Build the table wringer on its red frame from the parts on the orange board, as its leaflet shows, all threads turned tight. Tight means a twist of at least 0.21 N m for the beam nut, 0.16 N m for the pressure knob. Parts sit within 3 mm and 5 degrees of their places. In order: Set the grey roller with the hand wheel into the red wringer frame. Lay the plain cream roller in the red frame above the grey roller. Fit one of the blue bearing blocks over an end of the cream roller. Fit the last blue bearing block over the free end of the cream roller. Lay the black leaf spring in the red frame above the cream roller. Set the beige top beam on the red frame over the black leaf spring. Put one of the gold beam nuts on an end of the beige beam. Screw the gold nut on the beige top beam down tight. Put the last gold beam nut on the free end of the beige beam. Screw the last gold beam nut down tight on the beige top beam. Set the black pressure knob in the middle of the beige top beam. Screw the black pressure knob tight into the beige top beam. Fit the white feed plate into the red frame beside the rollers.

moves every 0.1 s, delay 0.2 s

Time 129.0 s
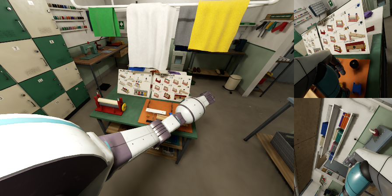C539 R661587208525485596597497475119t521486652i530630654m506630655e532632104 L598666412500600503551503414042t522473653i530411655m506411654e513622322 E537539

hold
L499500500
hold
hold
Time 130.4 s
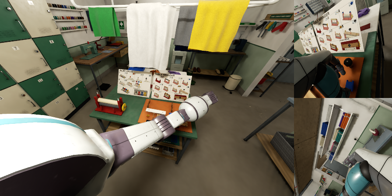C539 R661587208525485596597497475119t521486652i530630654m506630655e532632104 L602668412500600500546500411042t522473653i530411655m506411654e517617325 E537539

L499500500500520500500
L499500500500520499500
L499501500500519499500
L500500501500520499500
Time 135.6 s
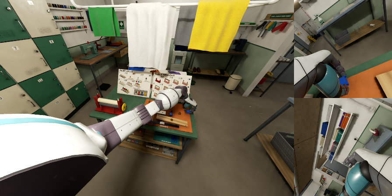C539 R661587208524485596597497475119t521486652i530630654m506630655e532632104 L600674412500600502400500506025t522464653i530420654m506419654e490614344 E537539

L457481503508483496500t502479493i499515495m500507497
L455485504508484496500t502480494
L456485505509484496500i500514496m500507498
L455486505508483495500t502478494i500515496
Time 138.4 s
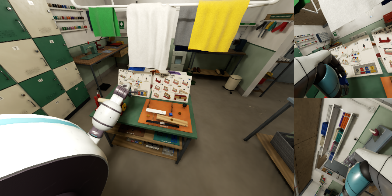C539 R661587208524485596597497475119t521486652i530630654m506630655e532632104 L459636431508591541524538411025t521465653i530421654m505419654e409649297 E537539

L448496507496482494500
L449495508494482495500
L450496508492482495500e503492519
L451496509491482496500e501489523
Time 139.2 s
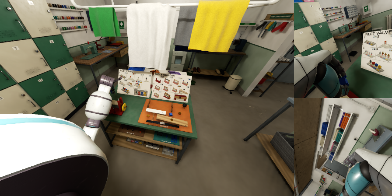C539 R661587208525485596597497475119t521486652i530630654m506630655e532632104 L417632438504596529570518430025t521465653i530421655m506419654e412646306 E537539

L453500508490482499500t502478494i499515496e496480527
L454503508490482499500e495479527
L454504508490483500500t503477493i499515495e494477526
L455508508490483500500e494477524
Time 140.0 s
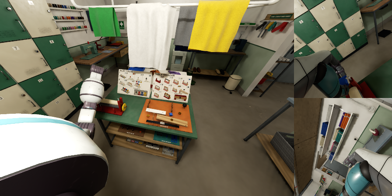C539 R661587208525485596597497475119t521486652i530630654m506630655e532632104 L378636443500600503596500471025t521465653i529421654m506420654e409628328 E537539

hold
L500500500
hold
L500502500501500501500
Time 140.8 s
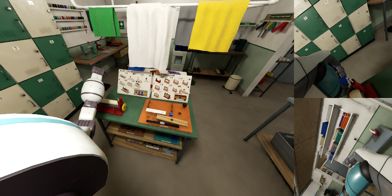C539 R661587208525485596597497475119t521486652i530630654m506630655e532632104 L375641444499600500597501476025t521465653i529421654m506420654e409627330 E537539

L501513500
L502508500
L500504500
L497502500
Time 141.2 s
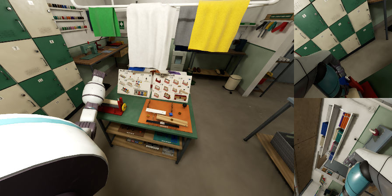C539 R661587208525485596597497475119t521486652i530630654m506630655e532632104 L376647444499600501597501477025t521465653i529421654m506420654e410629328 E537539

L498502500
L500503500t502478494
hold
hold
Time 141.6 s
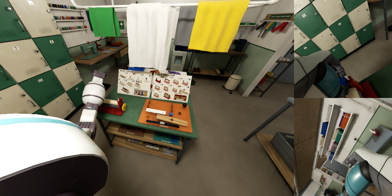C539 R661587208525485596597497475119t521486652i530630654m506630655e532632104 L375649444499600501597501477025t521465653i529421654m506420654e410630328 E537539

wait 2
L500506500
L499511500
L499514500
L499512500
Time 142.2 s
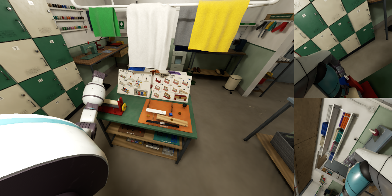C539 R661587208525485596597497475119t521486652i530630654m506630655e532632104 L375649444499600501597501477025t521465653i529421654m506420654e411630328 E537539

L500508500
hold
hold
Lt502483496i500511497m500505499
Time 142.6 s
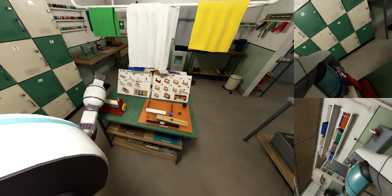C539 R661587208525485596597497475119t521486652i530630654m506630655e532632104 L375654444499600501597501477025t521465653i529421654m506420654e411631327 E537539

Lt500494499i500504499m500502500
Lt500501500i500499500m500499500
hold
Lt500501500i500499500
Lt500501500m500499500
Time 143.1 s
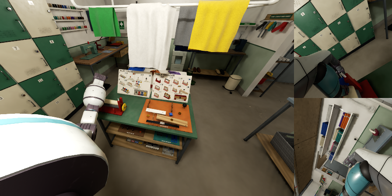C539 R661587208525485596597497475119t521486652i530630654m506630655e532632104 L375654444499600501597501477027t521466653i529420655m506419654e411631327 E537539

Lt500503500i500498500m500497500
Lt500506500i500493500m500494500
Lt500506500m500495500
Lt500506500i500496500m500497500
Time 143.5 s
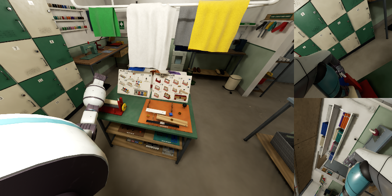C539 R661587208525485596597497475119t521486652i530630654m506630655e532632104 L375654444499600501597501477030t521468653i529418655m506417654e411631327 E537539

L500498500t500505500
L500486500t500508500i500497500m500497500
L501471500501500500500t500505500i500496500m500496500
L504456499505502499500t500501500e492495501
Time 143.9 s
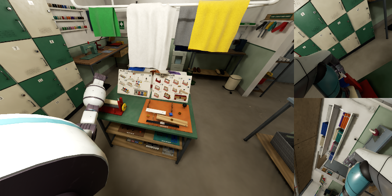C539 R661587208525485596597497475119t521486652i530630654m506630655e532632104 L375653444499600501597501477041t521474653i530412655m506413654e411631327 E537539

L508450496509505499500
L516450494511507499500
L526455493511508499500
L537463492511508500500
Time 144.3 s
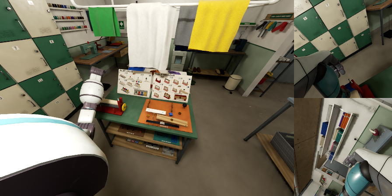C539 R661587208525485596597497475119t521486652i530630654m506630655e532632104 L379633443501599512596503471047t521476653i530409655m506409654e409631326 E537539

L544472490511507500500
L550482489511507500500e514518485
L552488489510507500500e514518484
L554495489509507501500e516518483
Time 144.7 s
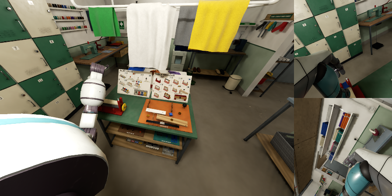C539 R661587208525485596597497475119t521486652i530630654m506630655e532632104 L393621440502597526593508463047t521476653i530409655m506409654e412635322 E537539

L554500489508507501500e518519482
L555504490507507502500e517517484
L555506490504507502500e516514486
L555508490502507502500e516511490
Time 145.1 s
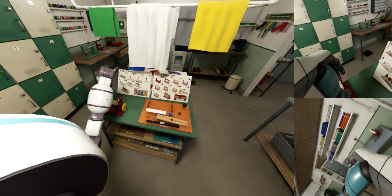C539 R661587208525485596597497475119t521486652i530630654m506630655e532632104 L416618436503592538588515455047t521476653i530409655m506409654e418643315 E537539

L554508491501507502500e516509492
L553513491500507502500e516509493
L553512491500507502500e516508493
L553514491500507503500e516507493
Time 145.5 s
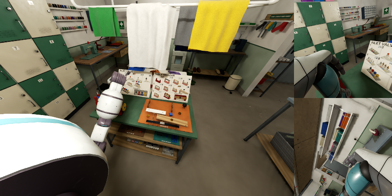C539 R661587208525485596597497475119t521486652i530630654m506630655e532632104 L441622431504591541582520447047t521476653i530409655m506409654e426648310 E537539

L553514491500507503500e517507493
L552516491500507502500e517507494
L552517490500507502500e517507494
L552517490500507503500e517506494
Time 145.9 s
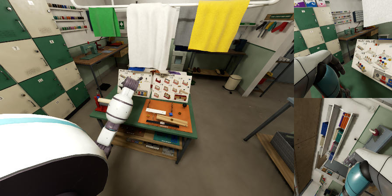C539 R661587208525485596597497475119t521486652i530630654m506630655e532632104 L463628428504591541576524439047t521476653i530409655m506409654e433651307 E537539

L551517491500507503500e517505494
L551518491500507502500e518505494
L551520491500507502500e518505494
L551520491500507502500e519504495
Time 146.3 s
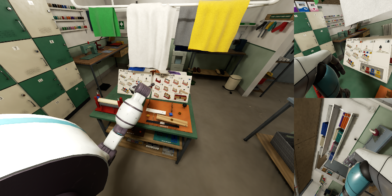C539 R661587208525485596597497475119t521486652i530630654m506630655e532632104 L485635423504591541568527432047t521476653i530409655m506409654e441654305 E537539

L551520491499507503500e520503497
L550520492497507503500e523501500
L550520492495507503500e526500502
L550520493493507503500e529497505
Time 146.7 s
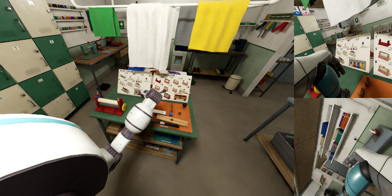C539 R661587208525485596597497475119t521486652i530630654m506630655e532632104 L503643420504592539561529426047t521476653i530409655m506409654e447655304 E537539

L550522492491507503500e530496506
L550521493490507502500e532494507
L550522492489508502500e525491514
L550522493489508502500e520487520
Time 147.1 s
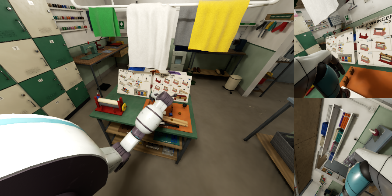C539 R661587208525485596597497475119t521486652i530630654m506630655e532632104 L527653416502596527551522417047t521476653i530409655m506409654e462653306 E537539

L548522494489507502500e525487517
L548522494488507502500e533488510
L547522493488507501500e535489506
L540517494491506501500
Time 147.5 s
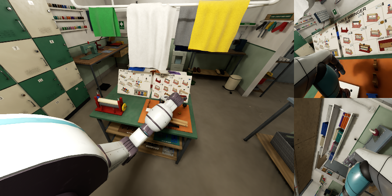C539 R661587208525485596597497475119t521486652i530630654m506630655e532632104 L547662412500599511541510410047t521476653i530408655m506409654e474648312 E537539

L529513496493505500500
L515508498
hold
hold
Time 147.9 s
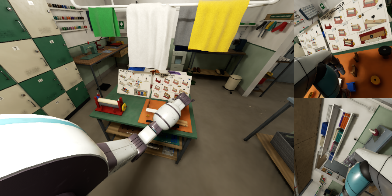C539 R661587208525485596597497475119t521486652i530630654m506630655e532632104 L559668410499600501535501406047t521476653i530409655m506409654e482645314 E537539

L500499500500500500500
hold
L500501500
L499509499
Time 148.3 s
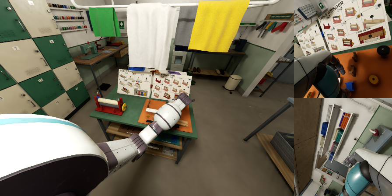C539 R661587208525485596597497475119t521486652i530630654m506630655e532632104 L560668410499600500535501406047t521476653i530408655m506409654e483645314 E537539

L499516498
L499522498e491502502
L500522500t500498500i500503500m500501500e485499509
L499520501t500495500i500506500m500505500e484497512
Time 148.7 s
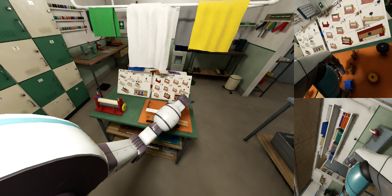C539 R661587208525485596597497475119t521486652i530630654m506630655e532632104 L560674409499600500535500406047t521476653i530409655m506409654e482646313 E537539

L499517500t500491500i500509500m500508500e486496511
L499510500t500489500i500511500m500511500e491497508
Lt500490500i500506499m500506500
L500500500499500499500t500498500i500505500m500505500
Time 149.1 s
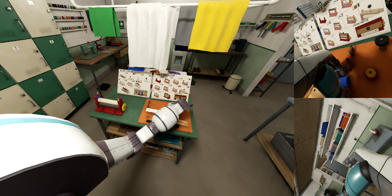C539 R661587208524485596597497475119t521486652i530630654m506630655e532632104 L560681409499600500535501406031t521468653i530417655m506416654e476644318 E537539

Lt500497499i500505499m500501499
Lt501484495i500513496m500506498
L500500500t503471490i500520493m501509496
Lt503470490
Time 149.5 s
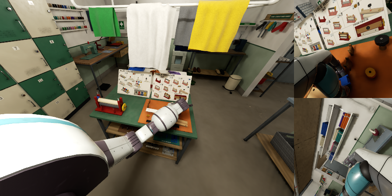C539 R661587208525485596597497475119t521486652i530630654m506630655e532632104 L560681409500600500535500406027t521467653i530421655m506419654e476644318 E537539

Lt504470490i499520493m501510497
Lt504472491
hold
L500498500t504475492i499518494m500509497
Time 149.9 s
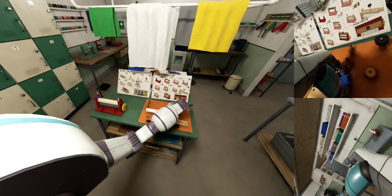C539 R661587208525485596597497475119t521486652i530630654m506630655e532632104 L560681409500600500535500406024t521464652i530421654m506420654e476644318 E537539

L500485500t504476493i500517495m500508497
L499472501501501500500t503477493i500516495m500507497
L492465501505506499500t503478493
L484468501509511499500t503480494i499515495m501506498
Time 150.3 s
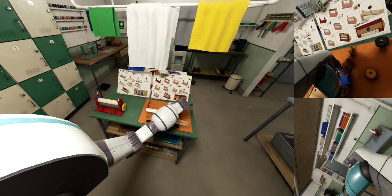C539 R661587208525485596597497475119t521486652i530630654m506630655e532632104 L560675409500600500535500406024t521465653i531421655m505420654e476644319 E537539

L477472501511514499500
L473473502512515499500e446504503
L469476502512516499500
L468477503511516500500
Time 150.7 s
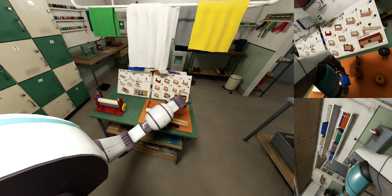C539 R661587208524485596597497475119t521486652i530630654m506630655e532632104 L551663411503599515517514403024t521465653i531421655m506420654e459646320 E537539

L467478503511515501500
L466479503511515501500
L464480504510516502500e436485503
L462479505510516503500e434478505
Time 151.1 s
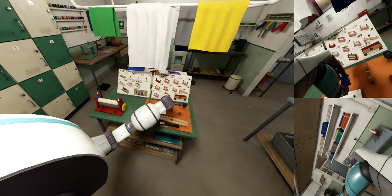C539 R661587208524485596597497475119t521486652i530630654m506630655e532632104 L540654412506596529498529404024t521465653i531421655m506420654e441645320 E537539

L460478505508516504500e433471507
L459478505505517505500
L457478507503518506500
L456479508502518507500
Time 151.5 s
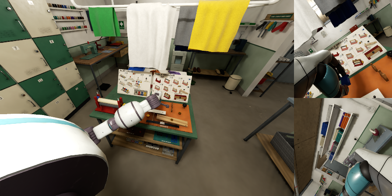C539 R661587208524485596597497475119t521486652i530630654m506630655e532632104 L522644414509591540472541413024t521465653i531421655m506420654e407632323 E537539

L455479508501518507500
L455479507501518507500
L454480507500518507500e443427503
L454482507500517507500e452438495
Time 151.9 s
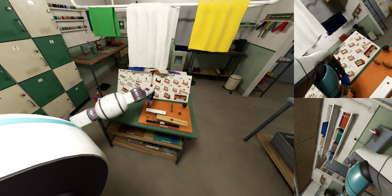C539 R661587208524485596597497475119t521486652i530630654m506630655e532632104 L504635417509591541446539425024t521465653i531421655m506420654e381609326 E537539

L456484508501516507500e462452490
L459488507501515507500e469460488
L464488507501514506500t504480495e476466489
L467489506500512505500e481472490
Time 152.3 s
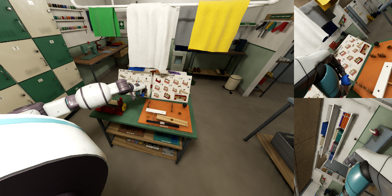C539 R661587208524485596597497475119t521486652i530630654m506630655e532632104 L488630420509591540428534439024t521465653i531421655m506420654e367591324 E537539

L469493506500511505500e484473492
L468493506499512505500e486471494
L464491508497513507500t503481495i499514496
L461493508494514508500t503482495m501505498
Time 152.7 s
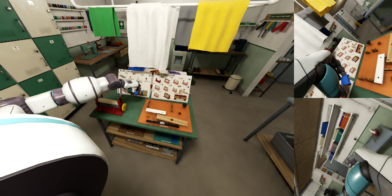C539 R661587208524485596597497475119t521486652i530630654m506630655e532632104 L475626422509591540416529454024t522465653i531421655m506420654e359579319 E537539

L460495508492514508500
L460498508491515507500i499513496
L460501509490515507500
L461505509489515507500
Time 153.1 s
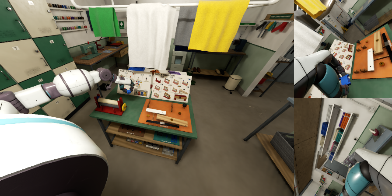C539 R661587208524485596597497475119t521486652i530630654m506630655e532632104 L459623425507595531406517470024t522465653i531421655m506420654e355571318 E537539

L464512508488515507500
L470517507489514506500
L478518506491512505500
L485517504492509504500e518441529
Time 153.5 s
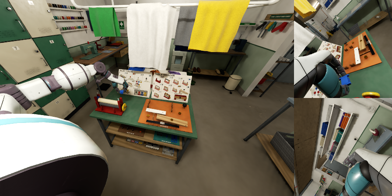C539 R661587208524485596597497475119t521486652i530630654m506630655e532632104 L444627427504599516401506490024t522465653i531421655m506420654e358566323 E537539

L488517503493508503500e526438530
L492518503493508503500e532448531
Re500500500 L497520502493507503500e534466531
L500514502496505502500e524483521
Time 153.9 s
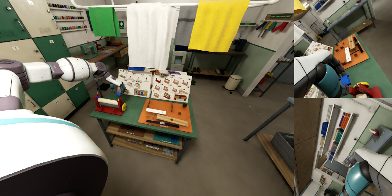C539 R661587208525485596597497475119t521486652i530630654m506630655e532632104 L437634428501600505400501504024t522465653i531421655m506420654e365544334 E537539

L501506501
hold
hold
hold
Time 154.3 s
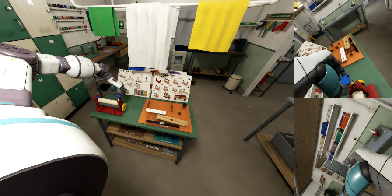C539 R661587208525485596597497475119t521486652i530630654m506630655e532632104 L436639428499600500401499510024t522465653i531421655m506420654e374535342 E537539

hold
L499510501499500499500
L498519500499501499500
L497523500e506510506
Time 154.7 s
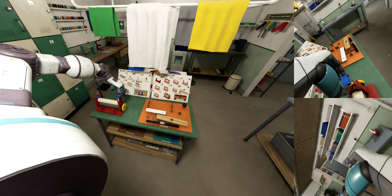C539 R661587208525485596597497475119t521486652i530630654m506630655e532632104 L436640428500600500400500510024t522465653i531421655m506420654e375535343 E537539

L499520500
L500514500
L502508499
L500503500
